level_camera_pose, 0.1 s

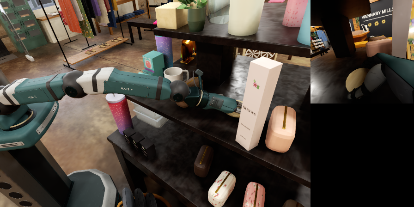R 243 456 540, 65 60 47, 63 -7 -77, 87, tips 16 -4 124, 21 96 126, 4 101 125. Camera 474, -8 60 80, 99 13 0
R561614385565560547563493423087t500500500i500500500m500500500

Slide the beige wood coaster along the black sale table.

R560614384565560547563493423069t500508502i500497501m500497500
